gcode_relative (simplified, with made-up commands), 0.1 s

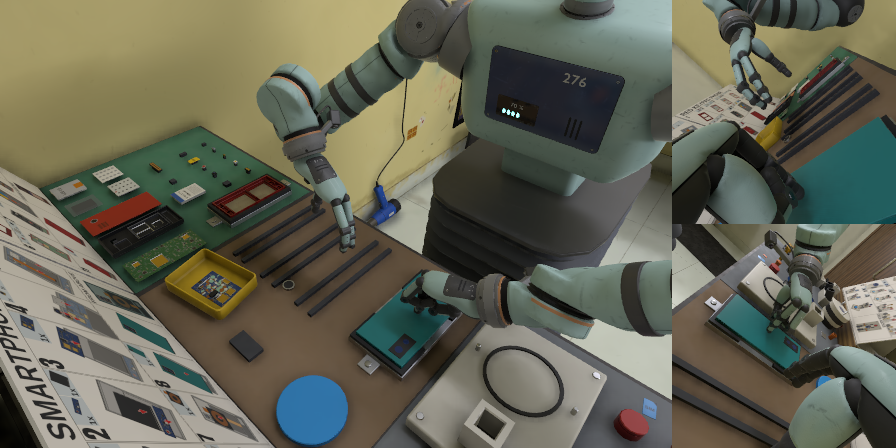R 429 -163 97, 0 0 -100, 26 97 0, 81, tips 13 -11 103, 18 89 104, 3 90 105. L 426 6 35, 9 -40 -91, -30 86 -40, 0, tips 18 -36 68, 15 -35 103, 5 -37 62. Base. Camera 804 197 537, -56 -52 -64, -69 73 1

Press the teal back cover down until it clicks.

T2 G91 G1 X0.7 Y9.1 Z6.5 A-0.3 B0.1 C-0.7 S0.0
T2 M100 (index) -0.5 -2.7 0.9
